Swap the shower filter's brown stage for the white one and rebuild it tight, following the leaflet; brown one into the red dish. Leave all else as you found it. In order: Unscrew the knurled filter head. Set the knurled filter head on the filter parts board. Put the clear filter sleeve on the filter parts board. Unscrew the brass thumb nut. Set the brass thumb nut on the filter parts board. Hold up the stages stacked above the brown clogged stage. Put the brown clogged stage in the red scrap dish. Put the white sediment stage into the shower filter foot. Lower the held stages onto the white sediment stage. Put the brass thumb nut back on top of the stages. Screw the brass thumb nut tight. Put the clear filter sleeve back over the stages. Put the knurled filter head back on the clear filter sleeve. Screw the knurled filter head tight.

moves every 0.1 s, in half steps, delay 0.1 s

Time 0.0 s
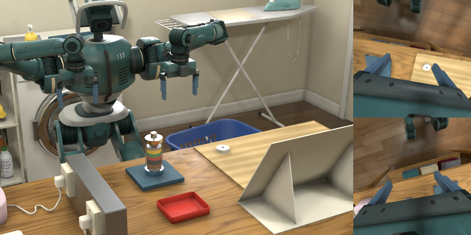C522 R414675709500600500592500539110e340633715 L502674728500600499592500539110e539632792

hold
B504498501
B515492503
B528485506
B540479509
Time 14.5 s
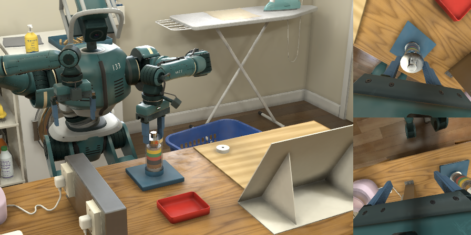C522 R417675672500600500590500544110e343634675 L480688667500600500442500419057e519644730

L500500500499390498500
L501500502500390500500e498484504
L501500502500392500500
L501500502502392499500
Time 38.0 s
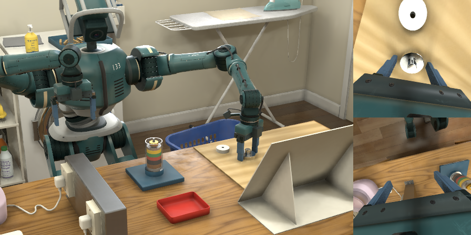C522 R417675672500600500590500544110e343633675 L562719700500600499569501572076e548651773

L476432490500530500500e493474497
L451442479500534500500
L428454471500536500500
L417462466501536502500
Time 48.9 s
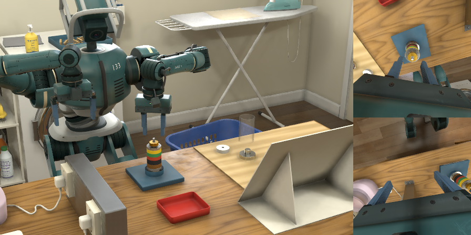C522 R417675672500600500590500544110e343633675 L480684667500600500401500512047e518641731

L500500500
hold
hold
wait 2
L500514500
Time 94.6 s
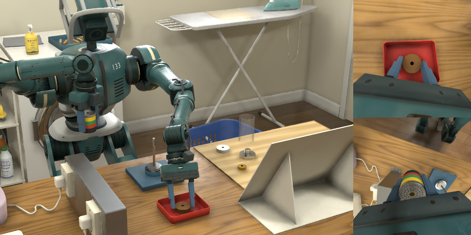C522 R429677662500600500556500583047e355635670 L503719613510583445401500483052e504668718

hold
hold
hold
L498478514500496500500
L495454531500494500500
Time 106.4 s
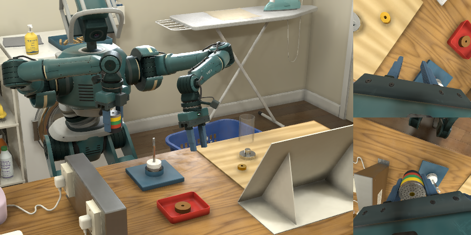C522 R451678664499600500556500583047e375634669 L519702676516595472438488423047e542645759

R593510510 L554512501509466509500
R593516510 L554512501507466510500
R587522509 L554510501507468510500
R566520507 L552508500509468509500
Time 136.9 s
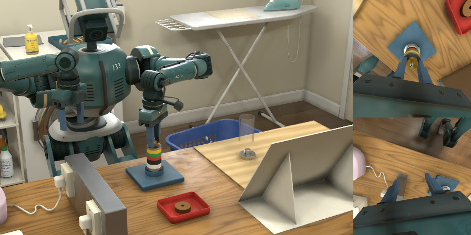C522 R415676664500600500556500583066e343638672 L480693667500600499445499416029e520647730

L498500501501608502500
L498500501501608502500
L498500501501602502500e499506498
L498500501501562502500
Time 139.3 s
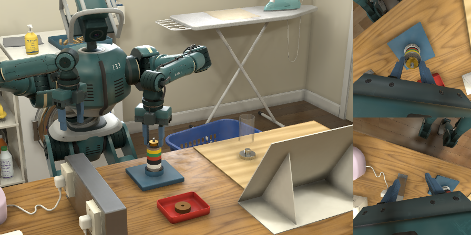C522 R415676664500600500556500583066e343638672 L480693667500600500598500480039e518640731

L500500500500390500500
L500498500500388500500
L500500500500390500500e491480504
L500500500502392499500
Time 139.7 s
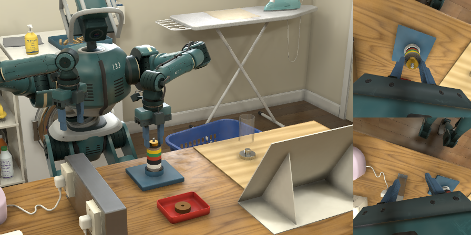C522 R415676664500600500556500583066e343638672 L480693667500600500580500560039e517637732

L500500500502390499500
L500500500499390498500e491480504
L500500500499390498500
L500498500500390500500e486476505
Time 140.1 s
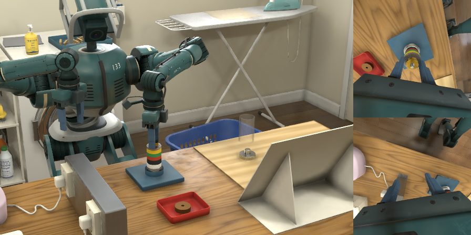C522 R415676664500600500556500583066e343638672 L480693667500600500510500599039e515633733

L500500500500400500483
L501500502500442500500
L500500500500494500500
L500500500500546500500
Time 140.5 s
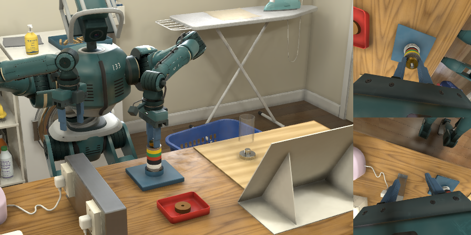C522 R415676664500600500556500583066e343638672 L480693667499600500447500585029e513629734

L500500500500586500500
L500500500500602500500e510516497
L500500500500602500490
L500500500501602502500
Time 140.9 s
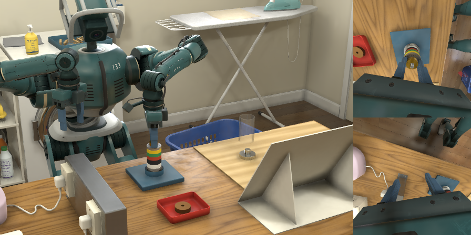C522 R415676664500600500556500583066e343638672 L480693667500600500497500600029e514632733

L500500500501602502500e508516497
L500500500500602503500
L500500500500604503500
L500500500500602503500e506514498
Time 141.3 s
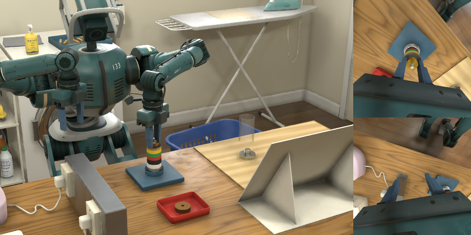C522 R415676664500600500556500583066e343638672 L480693667500600500568500573029e516636732

L500500500498600501500
L500500500498602501500
L500500500501602502500
L499500498501602502500e502512496
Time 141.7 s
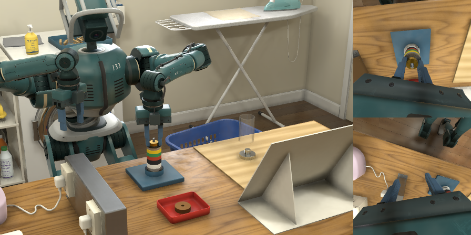C522 R415676664500600500556500583066e343638672 L480693667500600500600500504029e518640732

L499500498500602503500
L499500498500604503500
L497500500501602502500e503514498
L497500500501602502500
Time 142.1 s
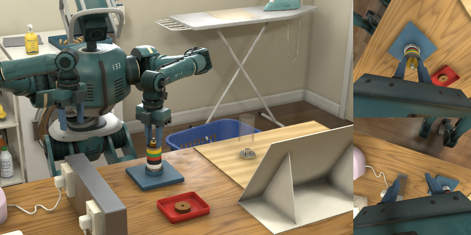C522 R416676664500600500556500583066e343638672 L480693667500600500574500433028e519643731

L497500500501604502500e502508499
L497500500501604502500
L498500501501604502500
L498500501502602503500e500510497
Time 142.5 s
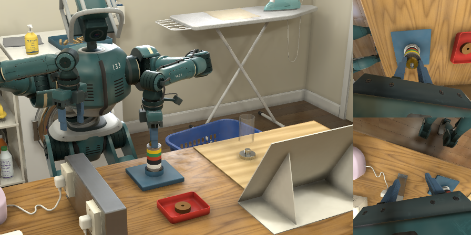C522 R415676664500600500556500583066e343638672 L480693667501600499505499400028e519645730

L498500501502602503500
L497500500501604502500
L498500501500596500500e500508497
L498500501500562500500
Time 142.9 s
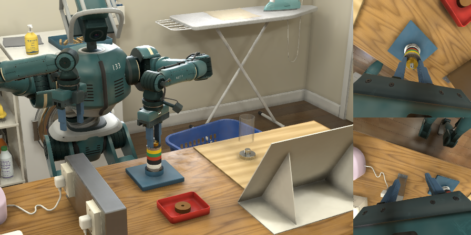C522 R415676664500600500556500583066e343638672 L480693667500600500435500424029e520648730

L500500500500524500490
L499500498500506500490
L499500498500502500490
hold
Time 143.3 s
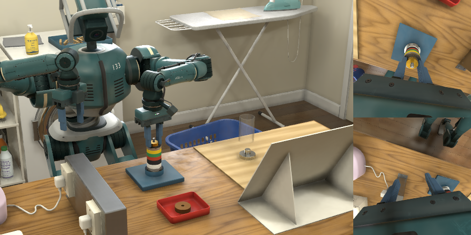C522 R415676664500600500556500583066e343638672 L480693667500600500417500445029e520649730

hold
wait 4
L499500498500544500500
L499500498501588502500
L499500498500602503500e502508499
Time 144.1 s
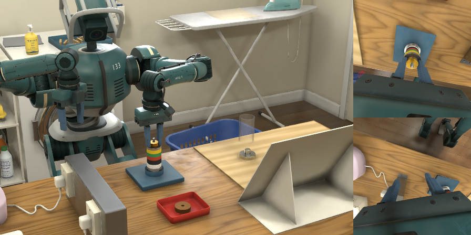C522 R415676664500600500556500583066e343638672 L480693667500600500406500465029e520649729

L498500501498598501500
L498500501498562501500
hold
L497500500500506500500
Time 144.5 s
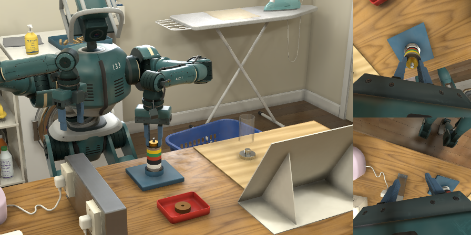C522 R415676664500600500556500583066e343638672 L480693667500600500402500519029e520651729

hold
hold
L497500500500502500519
hold
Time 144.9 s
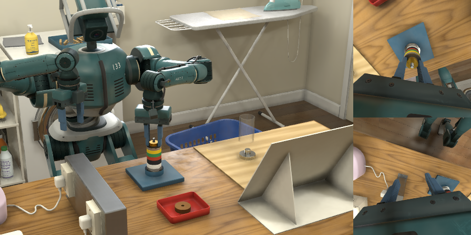C522 R415676664500600500556500583066e343638672 L480693667500600500402500519028e520651729

hold
hold
L503500500
hold
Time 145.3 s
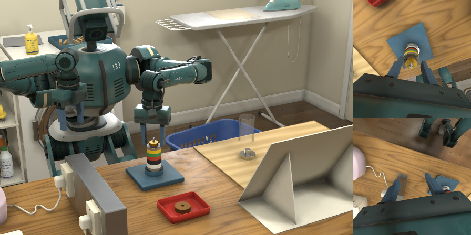C522 R415676664500600500556500583066e343638672 L479693667500600500402500520047e520651729

hold
hold
L500476500500492500500
L504452502500482500500
L518448514500474500500e507466517
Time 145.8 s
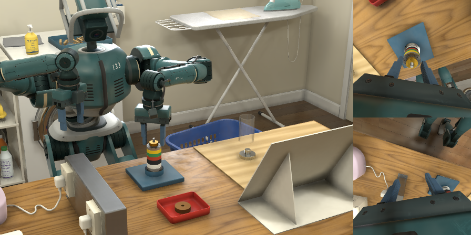C522 R415676664500600500556500583066e343638672 L480691667500600500402500518047e520650729

L538460529500470500500
L560480546500466500500
L573500558500466500529
L580508564502468499500
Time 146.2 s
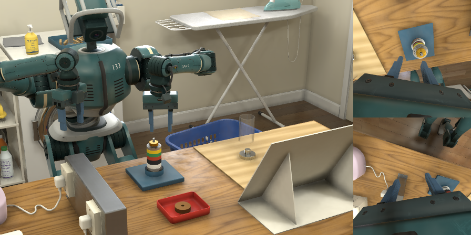C522 R415676664500600500556500583066e343638672 L488682673500600500400500495047e526645736

L581506565503468500500e558506574
L581506565501466502500e553504578
L580504564500466500500
L580504564502466499500
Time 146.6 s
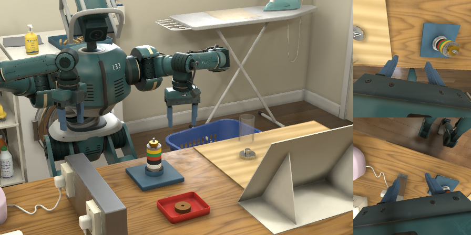C522 R415676664500600500556500583066e343638672 L505684687499600500405499470075e539647752

L580504564502466499500
L580504564502466499500
L580504564502468499500e522510580
L581504563502468499500
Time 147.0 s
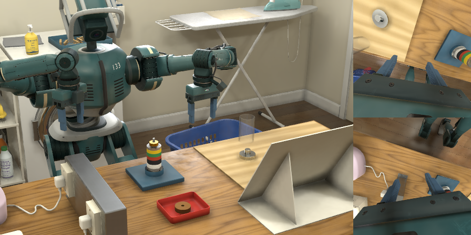C522 R415676664500600500556500583066e343638672 L523685701500600500416500446076e547651770

L580504564500466500500
L580504564500466500500
L581504565502466499500
L580504564502468499500
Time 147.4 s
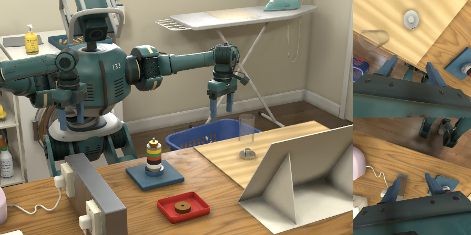C522 R415676664500600500556500583066e343638672 L541686716499600499432499427076e550654787

L580504564502468499500
L578506562502466499500
L573510558502468499500
L548522540500474500500
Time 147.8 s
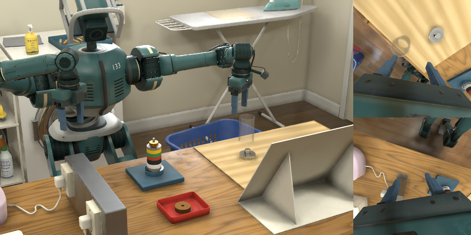C522 R415676664500600500556500583066e343638672 L558687729500600500453500412076e550658799

L519532516500482500500
L504524502502490499500
hold
L500500500499500498500
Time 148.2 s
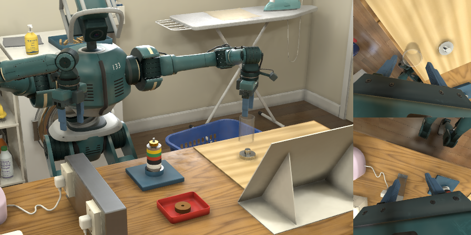C522 R415676664500600500556500583066e343638672 L565692735499600500466500406076e549661804

hold
hold
hold
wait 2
L499514498
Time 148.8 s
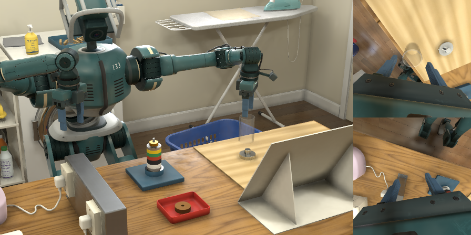C522 R415676664500600500556500583066e343638672 L565692735500600500466500406076e549661804

L499530498
L500536500
L500534500
L500526500
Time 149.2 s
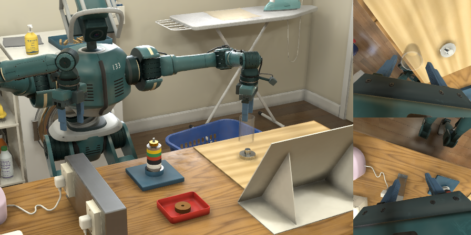C522 R415676664500600500556500583066e343638672 L565697734500600500466500406076e549662805

L500518500
L500508500
hold
hold
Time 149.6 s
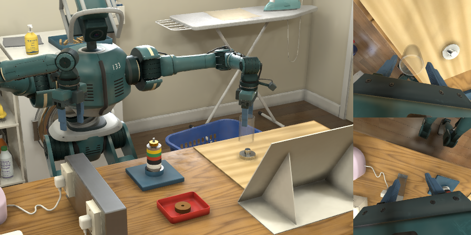C522 R415676664500600500556500583066e343638672 L565702734500600500466500406076e549663806

L500500500500500500477
hold
hold
hold
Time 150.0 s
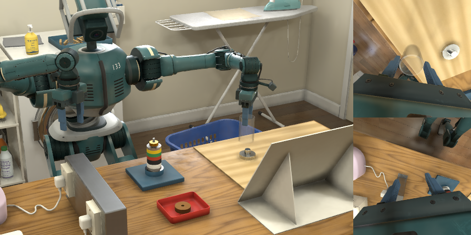C522 R415676664500600500556500583066e343638672 L565702734500600500466500406058e549663806

hold
hold
L500500500500500500496
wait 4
L496478498500492500500
L487458489500482500500e501482484
L462454468500474500500
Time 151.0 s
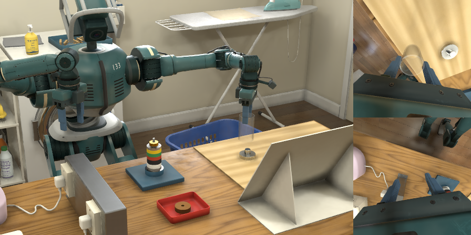C522 R416676664500600500556500583066e343638672 L564699734500600500470500404057e549663806

L439458448500470500500
L427460442500466500500
L426460440500466500500
L426460440500466500500
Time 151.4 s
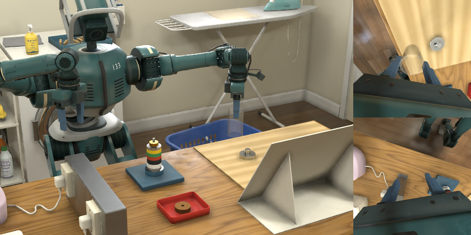C522 R415676664500600500556500583066e343638672 L551689723500600500494500400057e550658797

L426462440500466500500e494466433
L426462440500466500500e490462434
L428462441500466500500e485462430
L426462440500466500500
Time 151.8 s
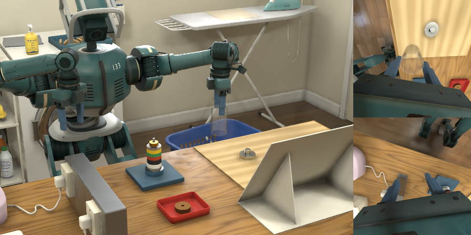C522 R415675664500600500556500583066e343638672 L535681710500600500519500402057e549651782

L426462440500466500500
L427462442498466501500e466450436
L427462442498466501500e459446436
L428460441499466498500e455456434
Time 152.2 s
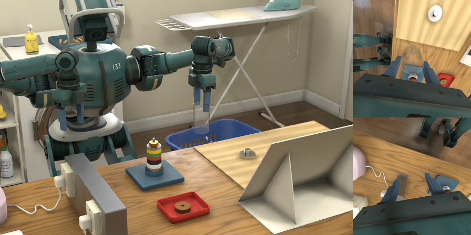C522 R415676664500600500556500583066e343638672 L518672697499600501544501410057e543642766

L428462441499466498500e450462433
L426464440500466500500e445466433
L424470438500466500500e439470435
L423482437499466498500e436476438
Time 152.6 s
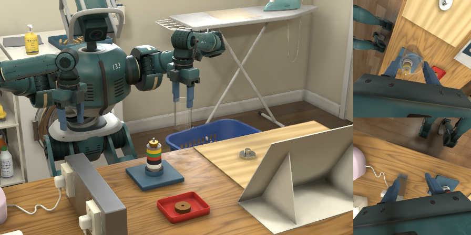C522 R415675664500600500556500583066e343638672 L502664684500600501566501425057e532633751

L422494438499466498500e434486439
L424506441498466501500e435494443
L432516445498470501500e440500450
L453524462500480500500
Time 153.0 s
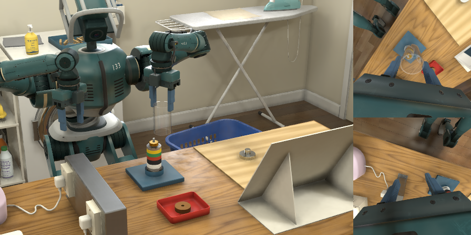C522 R415676664500600500556500583066e343638672 L485664671500600501583501444057e517629737

L474532481500490500500
L494536495
L500532500
L500520500
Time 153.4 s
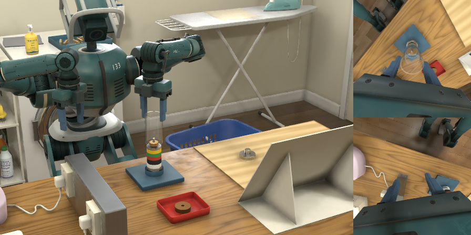C522 R415676664500600500556500583066e343638672 L480670667500600501587501451057e512631732

hold
hold
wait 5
L499500498
L497500495
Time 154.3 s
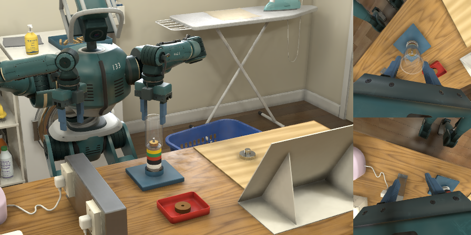C522 R415676664500600500556500583066e343638672 L480672667500600501587501450057e513633732

L497506495
L499510498
L500514500
L500518500
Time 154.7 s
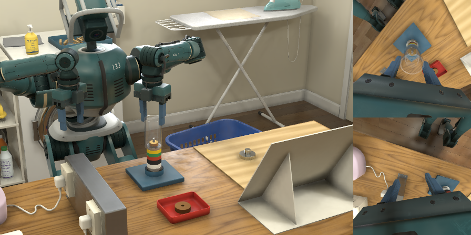C522 R415676664500600500556500583066e343638672 L479673666500600500587500450057e513633731

hold
L501518502
hold
hold
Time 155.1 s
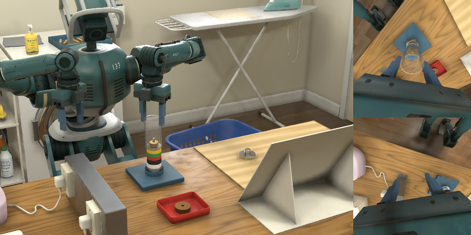C522 R415676664500600500556500583066e343638672 L479673666500600499587500450057e513633731

L502512499
L503506498
L504504499
L504504502
